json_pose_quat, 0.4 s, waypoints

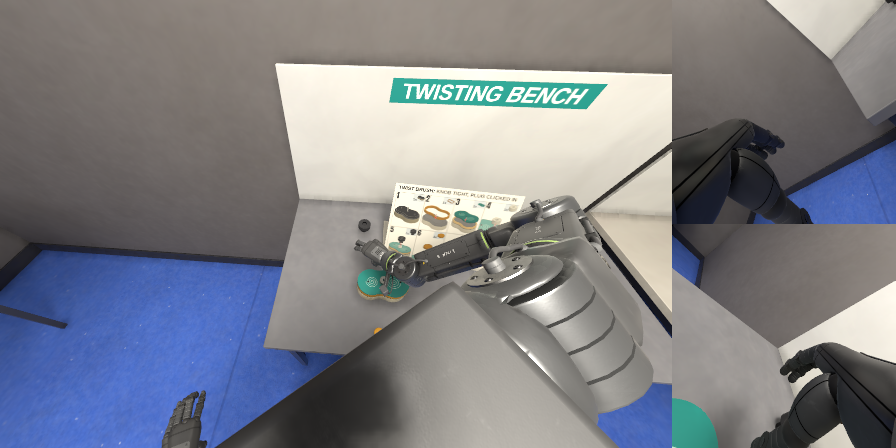R 392 -328 120, 40 -14 -90, 89 29 35, 68, tips 13 -1 105, 20 80 105, 5 80 106, -8 34 55, -18 33 50. L 241 238 121, 42 4 -91, -88 27 -39, 81, tips 12 10 103, 18 -87 105, 3 -89 105, -10 -89 102, -23 -88 86. Base. Head -31 52. Camera 115 -40 790, 53 -32 -79, -52 -85 0
{"right": {"position": [0.392, -0.328, 0.120], "rotation": [0.208, 0.590, 0.777, 0.065], "gripper": 0.068, "thumb": [0.013, -0.001, 0.105], "index": [0.020, 0.080, 0.105], "middle": [0.005, 0.080, 0.106], "ring": [-0.008, 0.034, 0.055], "little": [-0.018, 0.033, 0.050]}, "left": {"position": [0.241, 0.238, 0.121], "rotation": [0.181, -0.593, 0.776, -0.115], "gripper": 0.081, "thumb": [0.012, 0.010, 0.103], "index": [0.018, -0.087, 0.105], "middle": [0.003, -0.089, 0.105], "ring": [-0.010, -0.089, 0.102], "little": [-0.023, -0.088, 0.086]}, "base": [0.000, 0.000, 0.000], "head": [-0.546, 0.907]}

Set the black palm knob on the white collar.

{"right": {"position": [0.492, -0.399, 0.116], "rotation": [0.166, 0.760, 0.623, 0.077], "thumb": [0.013, -0.002, 0.105], "ring": [-0.009, 0.034, 0.055], "little": [-0.017, 0.033, 0.049]}, "left": {"thumb": [0.013, 0.010, 0.104], "index": [0.018, -0.089, 0.105], "middle": [0.003, -0.090, 0.105]}}
